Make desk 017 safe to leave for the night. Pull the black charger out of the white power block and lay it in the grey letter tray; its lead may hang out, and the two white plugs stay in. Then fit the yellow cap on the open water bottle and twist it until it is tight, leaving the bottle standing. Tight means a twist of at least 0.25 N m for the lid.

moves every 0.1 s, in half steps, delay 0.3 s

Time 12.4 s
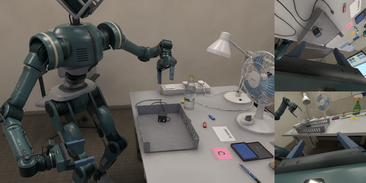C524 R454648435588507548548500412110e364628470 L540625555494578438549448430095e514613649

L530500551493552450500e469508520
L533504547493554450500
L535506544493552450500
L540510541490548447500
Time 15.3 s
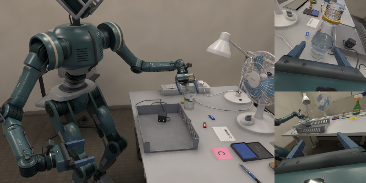C524 R454648435588507548548500412110e364628470 L578649565516550415402500482095e501631640

hold
L501502496
hold
hold
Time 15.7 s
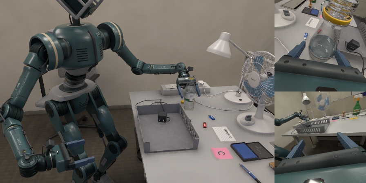C524 R454648435588507548548500412110e364628470 L579653559516550415402500482095e503632636

L500500500500500500497
hold
L500500500500500500497
hold
L500500500500500500497
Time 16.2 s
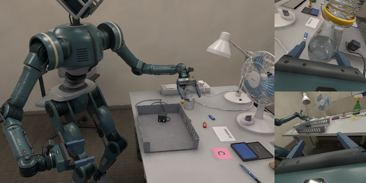C524 R454648435588507548548500412110e364628470 L579653558516550415402500482093e503633635

hold
L500500500500500500497
hold
L500500500500500500497
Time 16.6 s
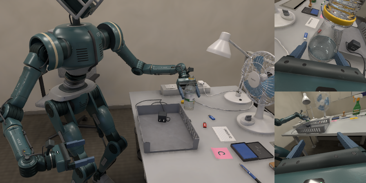C524 R454648435588507548548500412110e364628470 L579653558516550415402500482087e503633635

hold
L500500500500500500497
hold
L500500500500500500497
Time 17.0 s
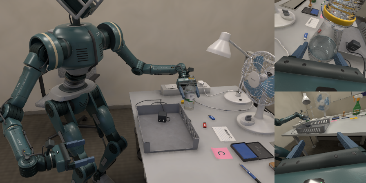C524 R454648435588507548548500412110e364628470 L579653558516550415402500482081e503633635

hold
L500500500500500500497
hold
L500500500500500500497
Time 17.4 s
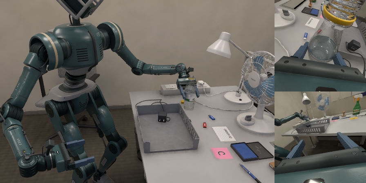C524 R454648435588507548548500412110e364628470 L579653558516550415402500482075e503633635

hold
L500500500500500500497
hold
L500500500500500500497
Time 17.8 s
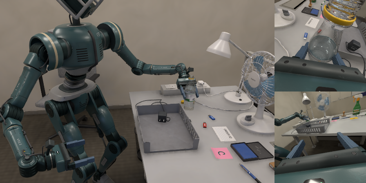C524 R454648435588507548548500412110e364628470 L579653558516550415402500482069e503633635

hold
L500500500500500500497
hold
L500492500500500500497
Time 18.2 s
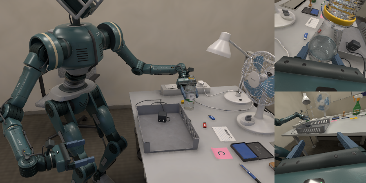C524 R454648435588507548548500412110e364628470 L579653558516550415402500482064e503633635

L498478500
L496458501
L490440502500500498497
L479438506500504500500
L463448509500510500500
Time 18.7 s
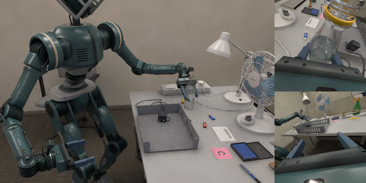C524 R454649435588507548548500412110e364628470 L579652558515550415402500482061e503632636

L441464513498518500500e482496526
L416476520498528500500e471502530
L398482523500534500500
L391486524500536500500
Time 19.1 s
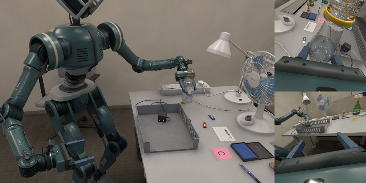C524 R454648435588507548548500412110e364628470 L575641559513551415401500485060e504629641

L386490521500536500500
L385494515500536500500
L384498509500536500500
L385504505500538500500e462506515
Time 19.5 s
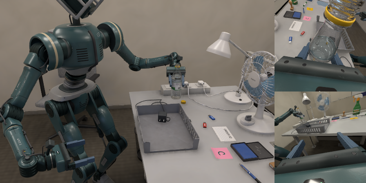C524 R454648435588507548548500412110e364628470 L555636564494550414400500506060e497629648

L384510501498538500500
L385512495498538502500
L397518495500534502500
L418522497500528500500
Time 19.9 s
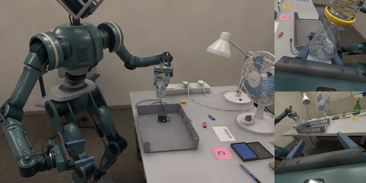C524 R454648435588507548548500412110e364628470 L531636566473551418405500531060e489629653

L445536498500520500500
L469550498
L487554498
L496544501
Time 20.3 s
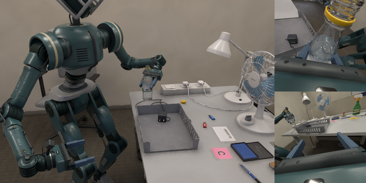C524 R454649435588507548548500412110e364628470 L511640565454550426415500553060e483630655

L498534500
L500526502
L500518500
hold
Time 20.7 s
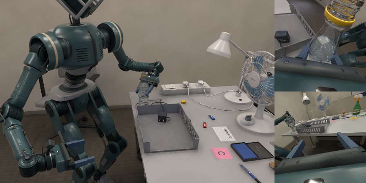C524 R454648435588507548548500412110e364628470 L506650565451550428417500556060e479632655

hold
L500510502
L500508502
R500500500500500500490 L500508502502500500535
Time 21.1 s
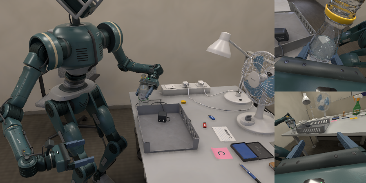C524 R454648435588507548548500412110e364628470 L506653565451550428417500556060e478632654

hold
hold
R500498500
hold
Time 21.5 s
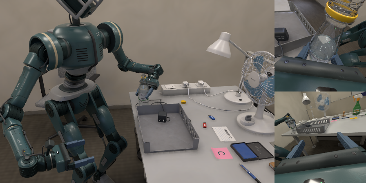C524 R454649435588507548548500412108e364628470 L506654565451550429417500556064e478632654

hold
L505494507
L516486521
R507500507 L530478541e506488513
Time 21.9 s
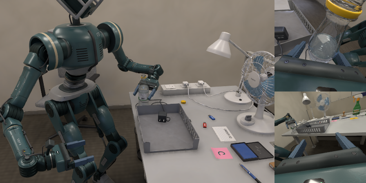C524 R454648435588507548548500412100e364628470 L506654565451550429417500556095e478632654

R520498519498498502500 L542474561
R538496538495496507500 L552472574
R557492556492496512500 L557470579
R570492570492494512500 L563476566506494499500
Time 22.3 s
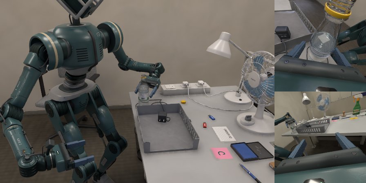C524 R455648436588507548548500412100e364628470 L509651570451550429417500556095e479631656

R575490576492494512500 L569488544520482498500
R574490580492494514500 L579502520536468497500
R571488584490494514500 L588510502548458495500
R565488590490494512500 L590514493554454494500
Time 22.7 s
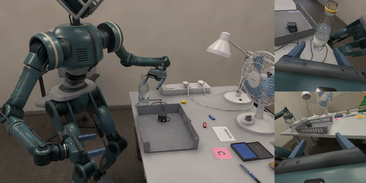C524 R465647447585515550551499414100e365629470 L521646585453552429417499555095e483625661

R560488593492494512500 L592516491556452496500e570456493
R550488596492494512500 L592516493556450496500
R543488600492494512500 L593514495554450494500
R535488603494496509500 L589512500554452494500
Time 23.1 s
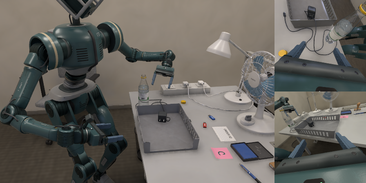C524 R480645464581526552555499416100e368629469 L539647587472574438405488529095e494617663

R529488602495496507500 L587512500554452494500
R523488603497496507500e530516507 L582510501552454494500
R516488607497496507500e531522515 L569512499548458493500
R510488610495498507500e532526520 L551516499536468495500
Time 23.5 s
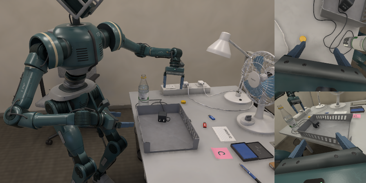C524 R490642485576536554558499418100e374629467 L557651585491594466401487489095e511608657

R504488609495498507500e534528528 L528528497518484497500
R504488609497498505500 L512530498506496499500
R502488611497496505500 L502518500
R502488611495496507500
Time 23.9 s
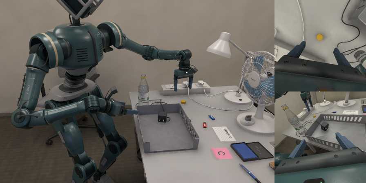C524 R493640508573541554560499420100e380633469 L572653585500600498409499459095e522609641

R502488609495498507500
R504488607497498505500
R503490603497496505500
R502490589497496505500
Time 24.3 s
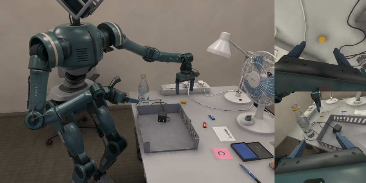C524 R494638531570545555562500421100e389640479 L574657585500600500410500457095e522611639

R502492565497498505500
R501496540
hold
R499500504
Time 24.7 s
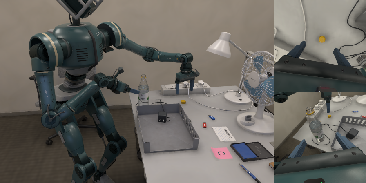C524 R495635553568549555563500423100e400646492 L574657585500600500410500457095e522611639

hold
hold
hold
R511512506500500500490 L499518496500500500460
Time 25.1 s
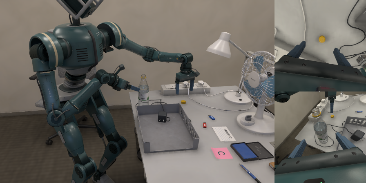C524 R495635558567550555563500423100e403647497 L574657585500600500410500457095e522611639

R523528516 L499534492500500500460
R536544528 L498550490500500500460
R545554534 L500552490500500500465
R550558538 L499546492
R547556536 L499536496
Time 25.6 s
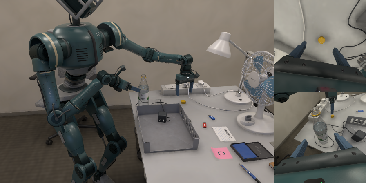C524 R497637559567550555563500423090e403647498 L573661584500600500410500457085e522612638

R540544529 L500530500
R531532523 L500526500
R526524520e522496508 L500514498
R524520520 L500504498
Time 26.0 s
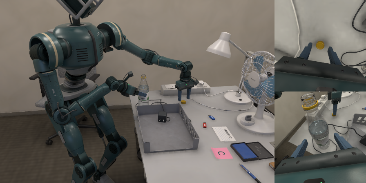C524 R507649567567550555563500423090e408648504 L573670582500600500410500457050e521615636

R522516518 L500500500
R519512517
R512508508
R505502503
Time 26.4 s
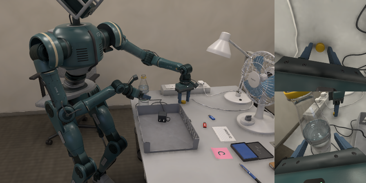C524 R513655571567550555563500423090e413647507 L573674582500600500410500457050e520616635

R500500500
hold
R500500500500500500497 L500500500500500500497
R500500500
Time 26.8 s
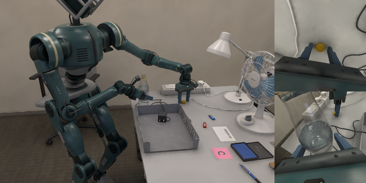C524 R515657574567550555563500423090e415647509 L573674582500600500410500457050e520616635

R500500500500500500497 L500500500500500500497
hold
R500500500500500500497 L500500500500500500497
hold
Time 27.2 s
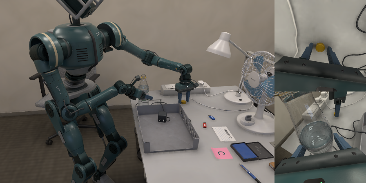C524 R515657574567550555563500423084e415647509 L573674582500600500410500457044e520616635

R500500500500500500497 L500500500500500500497
hold
R500500500500500500497 L500500500500500500497
hold
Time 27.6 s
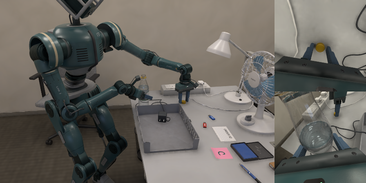C524 R515657574567550555563500423078e415647509 L573674582500600500410500457038e520616635

R500500500500500500497 L500500500500500500497
hold
R500500500500500500497 L500500500500500500497
hold
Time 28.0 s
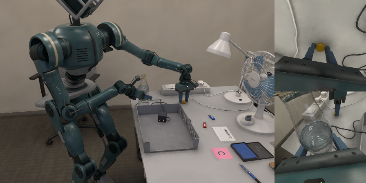C524 R515657574567550555563500423072e415647509 L573674582500600500410500457032e520616635

R500500500500500500497
hold
R500500500500500500497 L500500500500500500497
hold
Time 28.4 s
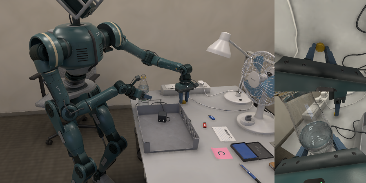C524 R515657574567550555563500423066e415647509 L573674582500600500410500457031e520616635

R500500500500500500497
hold
R500500500500500500497
hold
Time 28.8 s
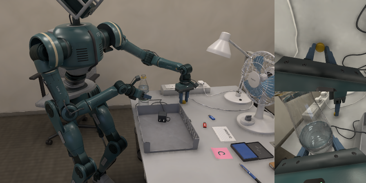C524 R515657574567550555563500423061e415647509 L573674582500600500410500457031e520616635

R500500500500500500497 L500496500
L500482500
R500500500500500500497 L498460498
L489432496e504486511
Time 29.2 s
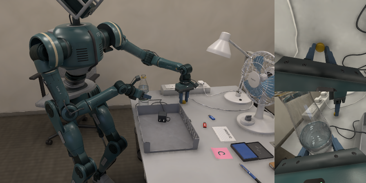C524 R515657574567550555563500423059e415647509 L573674582500600500410500457031e520616635

R500502500500500500497 L479416496500494500500e505484513
L468418494500470500500e501486516
L460430493500444500500e506474521
L448428491498430500500e509458529
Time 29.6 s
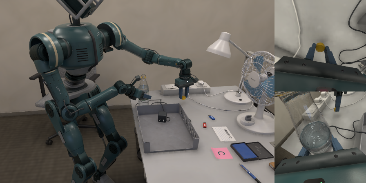C524 R516657574567550555563500423058e415647509 L572663582500600500410500457031e521614637

L437420489498428500500e512446532
L433414488498426500500e515440526
L431414488498426502500e516438519
L431414488498426502500e517436513
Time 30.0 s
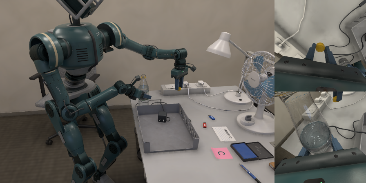C524 R516657574567550555563500423058e415647509 L562647580501600500434500425031e522608642

L430414487498426502500e516442507
L432420486498426502500e516444499
L434428486498426502500e514450499
L434440486500430502500e515456493
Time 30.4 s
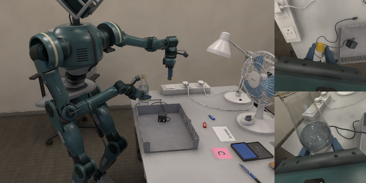C524 R516657574567550555563500423058e415647509 L548629578501600500480500402031e525595647

L430448485500434502500e515458491
L417464481498442502500e514464485
L404478477498450500500e516472477
L404496475498454500500e518478466
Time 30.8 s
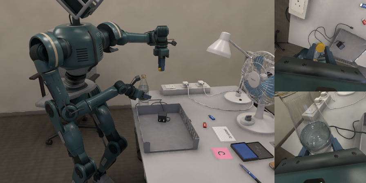C524 R516657574567550555563500423058e415647509 L534614575501600500530500405031e528585646

L416508477498458502500e517480468
L444520484500472502500e514492475
L470524489500488502500e508502486
L487518494e503506495
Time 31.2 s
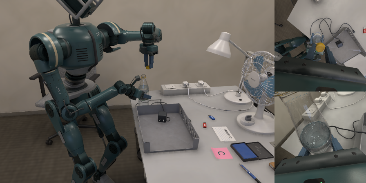C524 R516657574567550555563500423058e415646509 L515611571501600500562499422031e531579642

hold
hold
hold
hold
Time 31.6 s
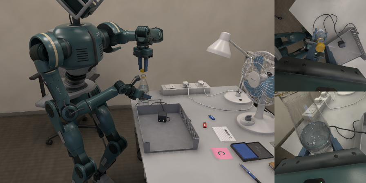C524 R515657574567550555563500423058e415647509 L509615569500600500569500428031e533578638

L503508504500500500490
L505516505500500500490
L505518505500500500490
L502516502
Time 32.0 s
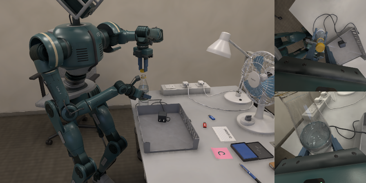C524 R516657574567550555563500423057e415647509 L509615569500600500569500427031e533578638

L502514500
L502512500
L500512500
L500512500
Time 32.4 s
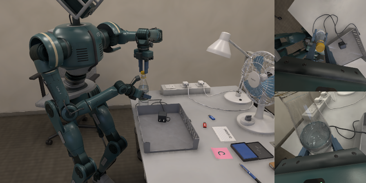C524 R516657574567550555563500423057e415647509 L509618570500600500569500428030e532579640

hold
L500502500
hold
hold
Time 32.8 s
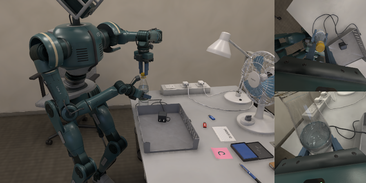C524 R516657574567550555563500423057e415647509 L510621570500600500569500428030e532580641

L500504500
L500508500500504500500
L500508500500528500500
L500504500500554500500
L500504500500580498500
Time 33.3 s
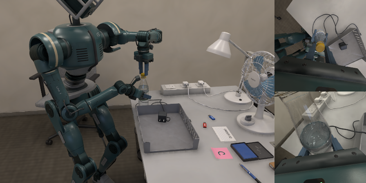C524 R515657574567550555563500423058e415647509 L510621570500600500569500427030e532580641

L500504500500600500500
L500504500500608500500
L500504500500610500500
L500504500500610500500
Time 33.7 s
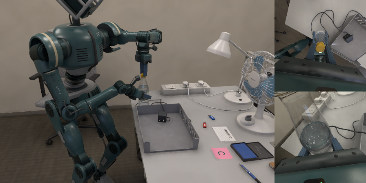C524 R515657574567550555563500423057e415647509 L509622570500600500532500405030e532581641

L500504500500610500500e499496504
L500504500500608500500
L498504502500608500500
L498504502500610502500
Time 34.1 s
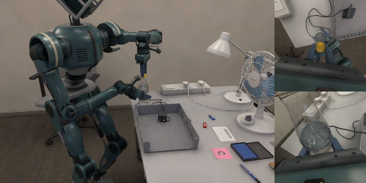C524 R516657574567550555563500423057e415647509 L510622570500600500456500410030e532581640

L500504502502610502500
L500504502502610500500
R498500498 L498504502502610502500
L498504502502610502500
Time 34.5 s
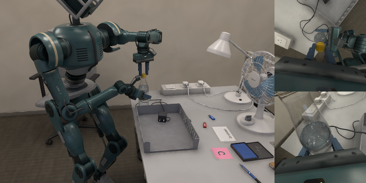C524 R516657574567550555563500423058e415646509 L510622570500600500406500467030e532581641

L500504502502610500500e500494502
L501504504502610500500
L501504504502608500500
L503504504502608500500
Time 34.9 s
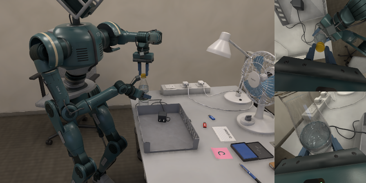C524 R516657574567550555563500422058e415646509 L509622570500600499410501543030e532582641

L503504504504610499500
L503504504504610499500
L502504502504608499500
L502504502502608500500
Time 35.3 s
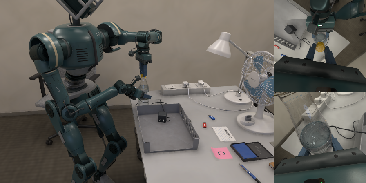C524 R516657574567550555563500422058e415647509 L509622570500600499466501594030e532581641

L502504502502608498500
L503504504502600498500e498496502
L502502502502588498500
L502502502502570498500
